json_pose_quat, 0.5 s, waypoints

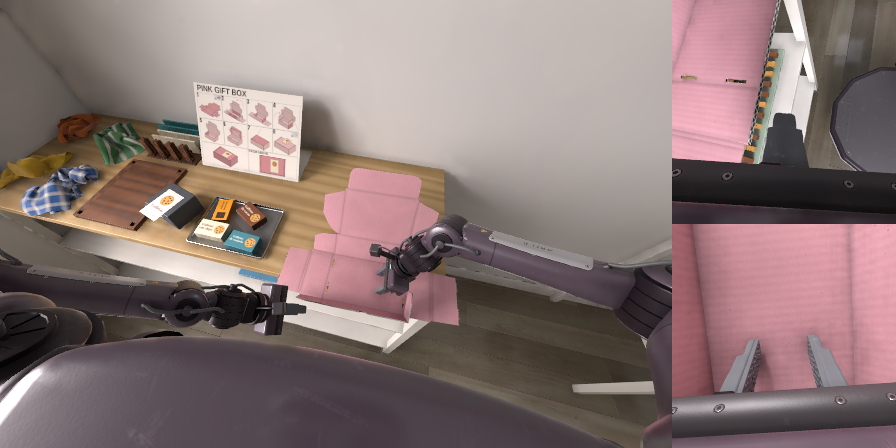R 410 -55 877, 0 31 -95, 100 0 0, 46. L 283 146 892, 32 -56 -76, -94 -10 -32, 0. Base. Head 12 55. Camera 120 16 1554, 56 12 -82, 21 -98 0
{"right": {"position": [0.410, -0.055, 0.877], "rotation": [0.111, -0.697, -0.700, -0.110], "gripper": 0.046}, "left": {"position": [0.283, 0.146, 0.892], "rotation": [0.093, 0.665, -0.663, 0.331], "gripper": 0.000}, "base": [0.000, 0.000, 0.000], "head": [0.210, 0.959]}

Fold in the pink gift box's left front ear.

{"right": {"position": [0.411, -0.056, 0.868], "rotation": [0.110, -0.698, -0.699, -0.109]}, "left": {"position": [0.354, 0.130, 0.905], "rotation": [0.092, 0.665, -0.664, 0.329]}}
